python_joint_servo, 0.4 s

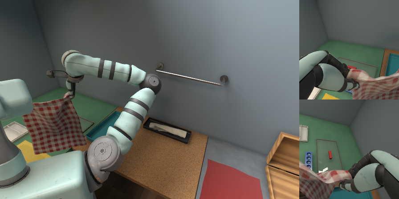R joints 125 80 -64 122 137 -103 113, 410 -128 1182, -9 24 -97, 100 0 -9, 0, tips 11 32 105, 17 41 105, 4 40 106. L joints 90 61 -21 125 129 -116 136, 411 82 1181, -8 -58 -81, -100 1 9, 0, tips 13 -33 106, 20 -40 105, 4 -40 106. Torso joints 186. Base. Camera -260 -225 1559, 77 -33 -55, -37 -93 4
right.servo_j([2.179, 1.392, -1.112, 2.121, 2.387, -1.804, 1.969])
right.gripper.move(0.000)
right.move_thumb(0.011, 0.032, 0.105)
right.move_index(0.017, 0.041, 0.105)
right.move_middle(0.004, 0.040, 0.106)
left.servo_j([1.570, 1.066, -0.368, 2.189, 2.244, -2.032, 2.367])
left.gripper.move(0.000)
left.move_thumb(0.013, -0.033, 0.106)
left.move_index(0.020, -0.040, 0.105)
left.move_middle(0.004, -0.040, 0.106)
torso.move(0.186)
base.move(0.000, 0.000, 0.000)

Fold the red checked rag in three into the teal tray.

right.servo_j([2.132, 1.409, -1.118, 2.007, 2.429, -1.935, 1.686])
right.move_thumb(0.015, 0.053, 0.098)
right.move_index(0.016, 0.029, 0.100)
right.move_middle(0.004, 0.034, 0.102)
left.servo_j([1.679, 0.951, -0.510, 2.168, 2.148, -2.029, 2.526])
left.move_thumb(0.015, -0.055, 0.097)
left.move_index(0.016, -0.029, 0.100)
left.move_middle(0.004, -0.034, 0.103)
torso.move(0.187)
